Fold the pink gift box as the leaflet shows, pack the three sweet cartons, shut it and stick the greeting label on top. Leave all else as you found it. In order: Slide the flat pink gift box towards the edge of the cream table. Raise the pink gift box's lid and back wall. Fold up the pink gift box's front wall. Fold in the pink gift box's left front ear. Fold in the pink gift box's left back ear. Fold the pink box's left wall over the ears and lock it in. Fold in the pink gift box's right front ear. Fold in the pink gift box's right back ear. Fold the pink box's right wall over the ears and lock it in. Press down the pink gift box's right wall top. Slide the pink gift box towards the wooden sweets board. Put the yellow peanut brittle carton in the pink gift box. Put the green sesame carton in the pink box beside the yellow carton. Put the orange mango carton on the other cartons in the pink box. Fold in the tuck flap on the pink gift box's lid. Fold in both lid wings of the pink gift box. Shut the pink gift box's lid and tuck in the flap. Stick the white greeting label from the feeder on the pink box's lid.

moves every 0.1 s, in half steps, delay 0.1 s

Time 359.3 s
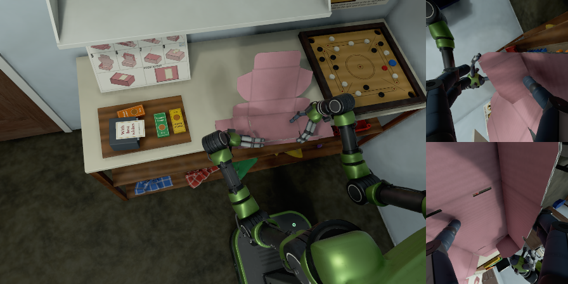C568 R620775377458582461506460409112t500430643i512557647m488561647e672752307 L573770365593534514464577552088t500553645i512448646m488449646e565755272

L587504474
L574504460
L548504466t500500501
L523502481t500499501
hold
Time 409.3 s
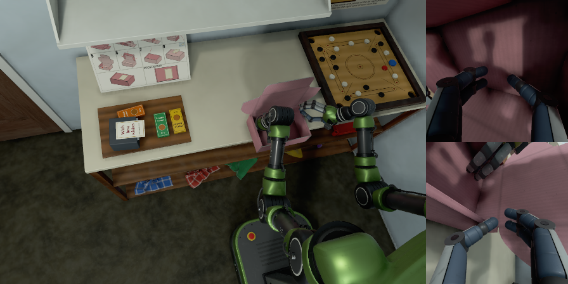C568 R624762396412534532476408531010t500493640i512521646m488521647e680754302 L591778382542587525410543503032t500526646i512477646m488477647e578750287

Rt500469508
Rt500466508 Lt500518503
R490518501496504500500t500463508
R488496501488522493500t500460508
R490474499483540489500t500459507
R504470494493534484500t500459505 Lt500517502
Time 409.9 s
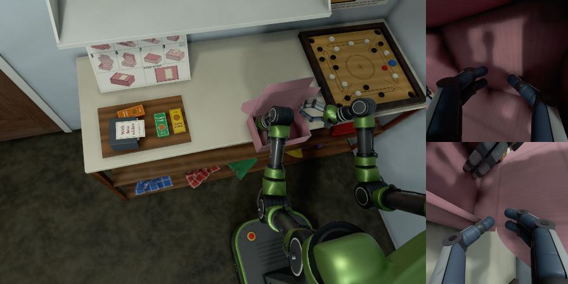C568 R624760396415537537476409535020t500484644i512521646m488521647e679754303 L591779382542587525410543503031t500525646i512477646m488477647e578750287

R521480485507516480500t500466502
R527496481523498473500
R521508481532488466500t500481500
R509514484534482460500t500486500 Lt500520503
R503516488530480454500t500490500 Lt500520503
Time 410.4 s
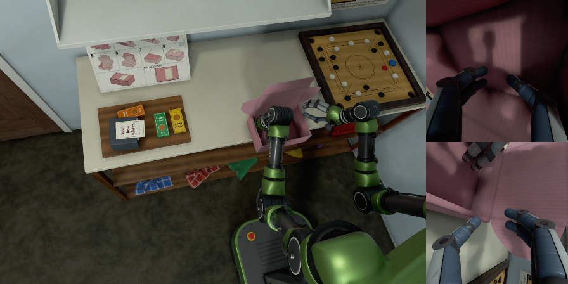C568 R628756394425545548463411527043t500461648i512521646m488521647e678755299 L591779382542587525410543503030t500524645i512477646m488477647e578750287

R499510490525476449500t500513499
R497506490519476445500t500523498 Lt500520503
R497506490515474443500t500522497
R497506490513474443500
R497508490513476443500t500506499 Lt500520503
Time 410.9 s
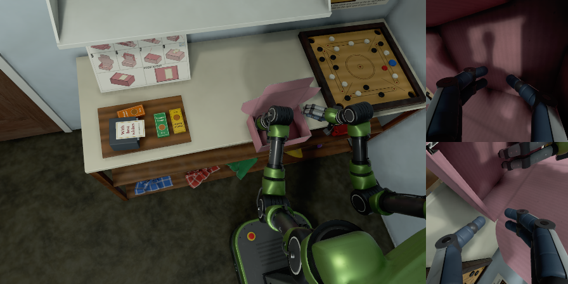C568 R628759392437564544430429503030t500474646i512521646m488521647e676755298 L591779382542587524410543503030t500524645i512477646m488477647e578750287

R497508490513476445500
R495508490513476445500
R495508490513476445500 Lt500521503
R495510490509476444500t500504498i500497499m500497499
R495510490505478444500t500501500i500499500m500499500
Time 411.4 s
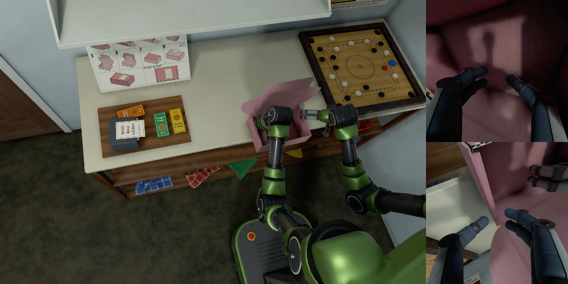C568 R628761390461582542408467480025t500478645i512520646m488520646e670754299 L591779382542587524410543503030t500524645i512477646m488477647e578750287

R494512492499482446500t500505499i500497499m500497499
R494518492493488448500t500501501i500498501m500498501
R494540492486496459500t500504499i500497499m500497499
R494562492483502471500t500509497i500492498m500492498
R494574494487504485500t500501500i500499500m500499500
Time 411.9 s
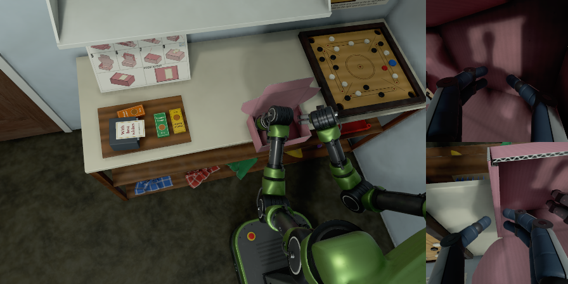C568 R628766388486592537404497473018t500482645i512517646m488517646e664753301 L591779382542587524410543503030t500524645i512477646m488477647e578750287

R496572496t500505498i500496499m500496499
R496550496t500498502i500500501m500500501
R498526498t500501502i500498501m500498501
Ri500498501m500498501
Rt500503501i500497501m500497501 Lt500522503
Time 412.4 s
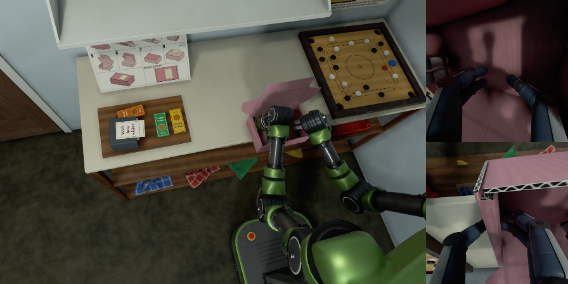C568 R627778387491594533403500474010t500486646i512513646m488513646e664753300 L591779382542587524410543503030t500524645i512477646m488477647e578750287

Rt500505500i500496500m500496500
Rt500501500i500495500m500495500
Rt500505498i500497499m500497499
Rt500514493i500490496m500490496
Rt500523488i500484492m500484492
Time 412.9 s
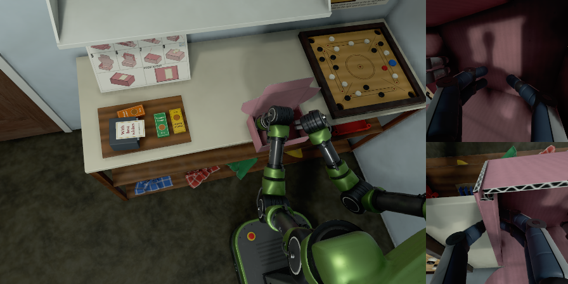C568 R627778387491594533403500474006t500488646i512510647m488510647e664753300 L591779382542587524410543503030t500524645i512477646m488477647e578750287

Rt500525486i500482491m500482491
Ri500482491m500482491
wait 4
R498494498
hold
hold
hold
R502498500 L502506494
R504502498 L504488494500500498500
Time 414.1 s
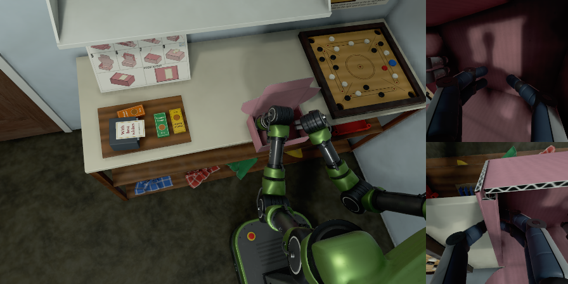C568 R627778387491594533403500474003t500489645i512510646m488510646e664753300 L591779382542587524410543503031t500525646i512477646m488477647e578750287

L505452490510502501500t500522503
R500502500 L499416486522504505500t500519501i500498500m500498500
R477502511 L485392479527504511500t500502499
R453502524 L465390472527502519500t500505498i500498500m500498500
R432500535500502498500 L438414469521498525500t500499498i500505498m500505498
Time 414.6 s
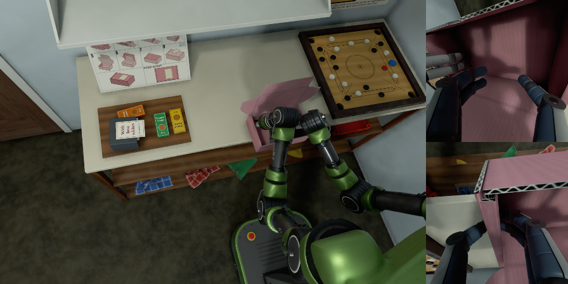C568 R624778389491594533403500474003t500489645i512510646m488510646e663752301 L589762379537586535407536510052t500544647i512475646m488475647e579752284

R426500540 L416440468512492531500t500492497i500507497m500507497
R424500540 L401462471504488532500t500496498i500494500m500494500
R424500540 L395474475498486532500t500490500i500489502m500489502
R426500540 L387486482492484530500t500493500
R426500540502502502500 L380494488487482527500t500496500i500492501m500492501
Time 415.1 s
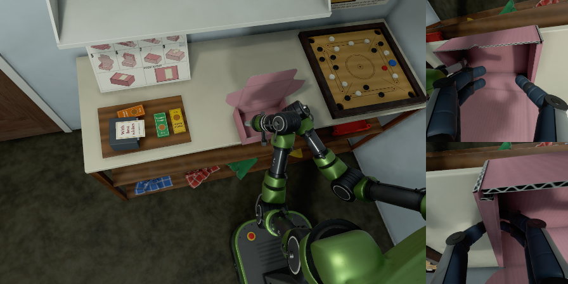C568 R610778396492594533403501475003t500489645i512510646m488510646e653747310 L571754374517590540402517505049t500538646i512472646m488472646e577753282

R426500540 L376500496485480525500
R426500540 L376504502481478521500t500503500i500495500m500495500
R426500538t500523488i500482491m500481491 L379508516479476517500t500502500i500497500
R428500538 L382510534475476511500
R432500537 L391512556474474503500
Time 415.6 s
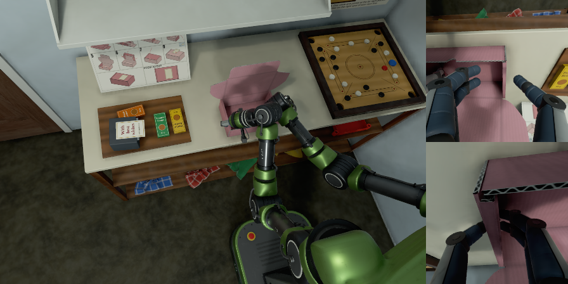C568 R592778406492594533403500476003t500489645i512510646m488510646e639734321 L542755374497596527401501487055t500537645i512465647m488464647e571749290

R440500533500502500500t500517492i500486494m500486494 L404512567472474497500
R459500520t500506497i500495498m500495498 L435508553480480495500
Rt500499500i500501500m500501500
Rt500498500i500502500m500502500
R502500498t500498500i500503500m500503500
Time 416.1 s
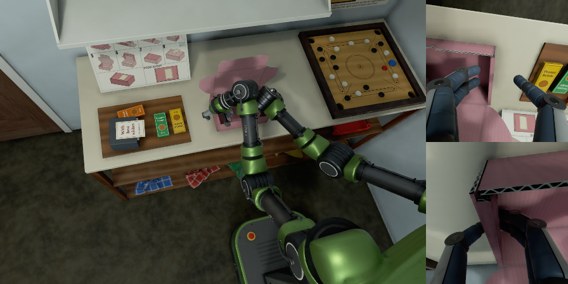C568 R583778410493594533403500477007t500486645i512511646m488511646e632725326 L528757383497599513403501475056t500537645i512465647m488464647e564739304

hold
Rt500497500i500504500m500505500
Rt500494500i500506500m500506500
Rt500495500
hold
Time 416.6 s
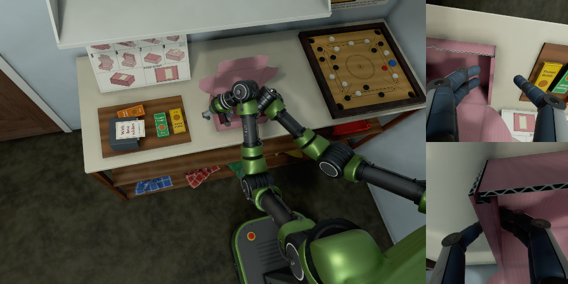C568 R583778410492594533403500477017t500482645i512516646m488516646e632725326 L528757383497599514403501474056t500537645i512465647m488464647e564740304

Rt500497500i500504500m500504500
hold
R502492498500500502500
R504464496497500510500
R506430492497498520500t500497500i500504500m500503500
R511398485494498534500
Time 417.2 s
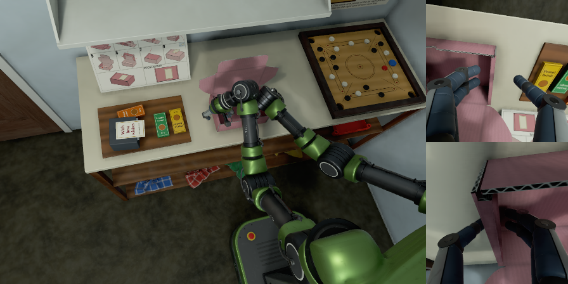C568 R583775410490594533403497477025t500478645i512520646m488521646e634726326 L528757383497599514403501475056t500537645i512465647m488464647e564740304

R515390479496500542500t500496500i500505500m500504500
R537406480502510546500
R561434483510522547500t500496500i500503500m500504500
R583462488516536547500
R593478491518544547500
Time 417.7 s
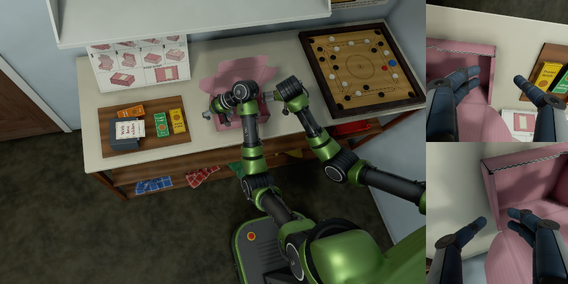C568 R590756407464586535407468483036t500473645i512526646m488526646e646737321 L528757383497599514403501475056t500537645i512465647m488464647e564740304

R597484491516548547500
R599484491514550545500t500497500i500503500m500503500
R599482491512550545500
R601478489510552545500
R601476487510552547500
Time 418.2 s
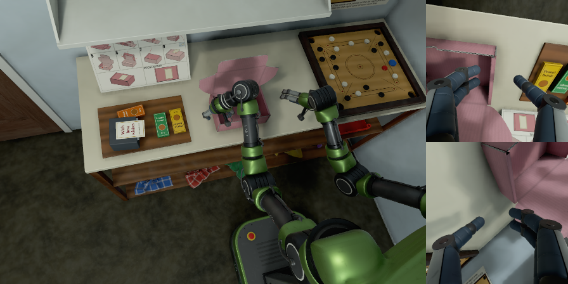C568 R610752406454567558422439510042t500470645i512529646m488529646e662749311 L529757383497599514403501475056t500537645i512465647m488464647e564740304

R601474487510552547500t500497500i500503500m500503500
R601476487510552545500
R601476487510552545500t500496500i500505500m500505500
R601476487510552545500
R601476487508552544500t500496500i500505500m500504500 Lt500501500i500499500m500499500
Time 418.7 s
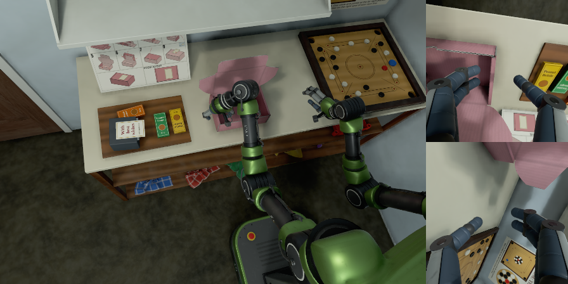C568 R631747405461548579455416530050t500466645i512533646m488533646e673755300 L529757383497599514403501475056t500537645i512465647m488464647e564740304

R599476487508550544500t500496500m500503500
R593478489508546540500
R565484491507532528500 Li500499500
R534490494503518514500
hold
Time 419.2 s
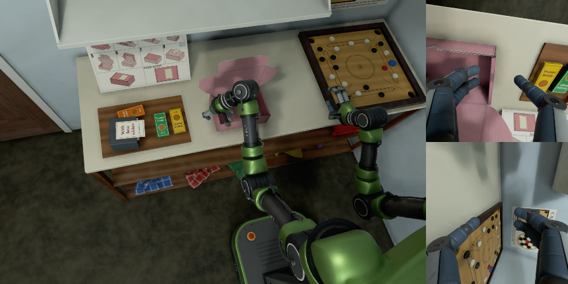C568 R650742404477536590491407535057t500462645i512536646m488536646e679757292 L529757383497599514403500475057t500538645i512464647m488463647e564739304

hold
hold
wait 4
R502500498 L500498498
hold
hold
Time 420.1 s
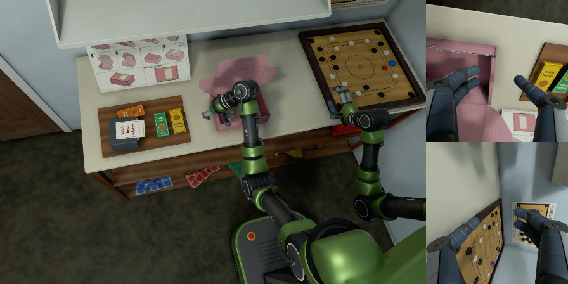C568 R651742404478536591492407535057t500462645i512536646m488536646e679757292 L529757383497599514403500475057t500538645i512464647m488463647e564740304

R500498498
hold
B500501500
B503508500
B508521500
B513535500
B516547500
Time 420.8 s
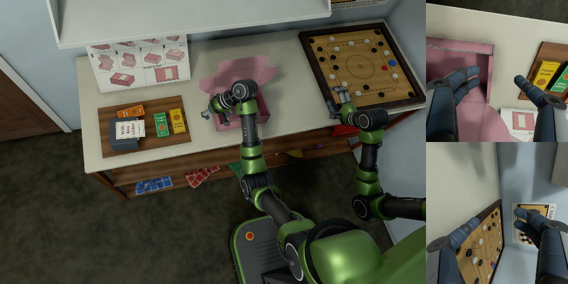C568 R646742404478535591493406535057t500462645i512536646m488536646e670757293 L524756384496599514403500475057t500538645i512463647m488463647e555739305

B519554500
B520555500
B518551500
B515543500
B511531500
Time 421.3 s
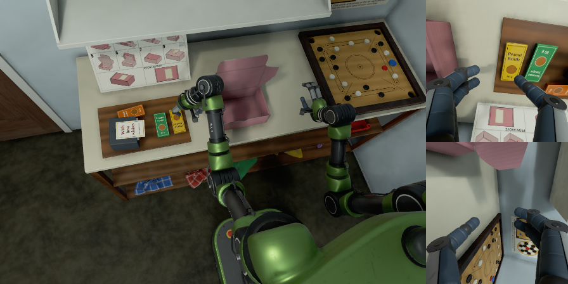C568 R615742407478536591492407535057t500462645i512536646m488536646e642757295 L493757387497599514403501475057t500538645i512463647m488463647e527740308

B506516500
hold
hold
hold
hold
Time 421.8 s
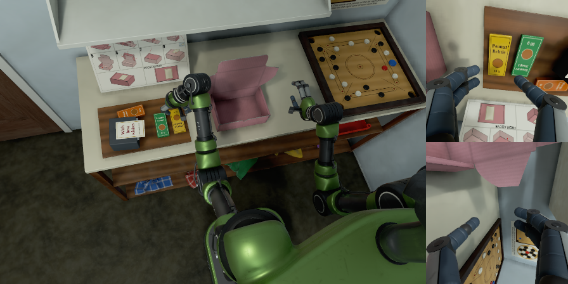C568 R610742408478536591492407535057t500462645i512536646m488536646e638757296 L488756387497599514403500475057t500538645i512463647m488463647e523740308

hold
hold
hold
hold
hold
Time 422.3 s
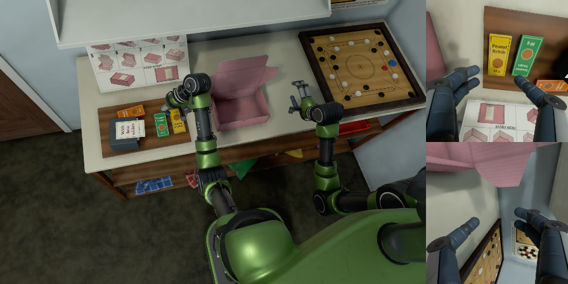C568 R609742408478536591492407535057t500462645i512536646m488536646e638757296 L487757387497599514403501474057t500538645i512463647m488463647e523739308

hold
hold
L498524500
L498548500
L498568502
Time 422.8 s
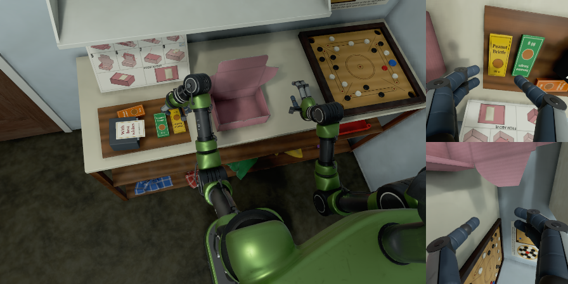C568 R610742408478536591492407535057t500462645i512536646m488536646e638757296 L487760388497599514403500474057t500538645i512463647m488463647e523740307

L498572502
L498574502
L498572502
L500564500
L500550498t500496500i500504500m500504500
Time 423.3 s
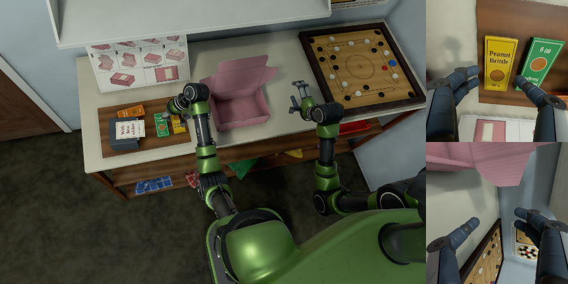C568 R610742408478536591492407535057t500462645i512536646m488536646e638757296 L487774388497599513403500474057t500538645i512463647m488463647e523742304

L500530498t500495500i500505500m500505500
L500514498t500495500i500505500m500505500
Lt500499500i500501500m500501500
Lt500493499i500505499m500506499
Lt500483496i500513497m500513497
L502496498t500475492i500519495m500520495
L510472501502502500500t500477493i500517496m500518496
